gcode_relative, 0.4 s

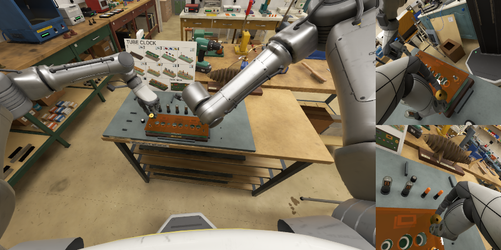R 552 -118 88, 0 0 -100, 72 -69 0, 12, tips 15 32 135, 16 70 136, 7 49 67, -11 47 60. L 600 139 88, 0 0 -100, 55 84 0, 12, tips 15 -30 134, 17 -69 136, 7 -48 69, -11 -46 61. Base. Head -4 50. Camera 134 -5 555, 64 -5 -77, -7 -100 0

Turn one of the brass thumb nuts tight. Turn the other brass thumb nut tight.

T1 G91 G1 X-0.1 Y0.1 Z0.3 A0.1 B0.0 C40.2 S14.0
T1 M100 (thumb) -0.4 -1.5 -0.8
T1 M100 (index) -0.1 2.3 -0.4
T2 G91 G1 X0.4 Y0.8 Z0.2 A0.2 B-0.4 C40.4 S15.9
T2 M100 (thumb) -0.1 1.9 0.3
T2 M100 (index) 0.0 -3.4 -0.1
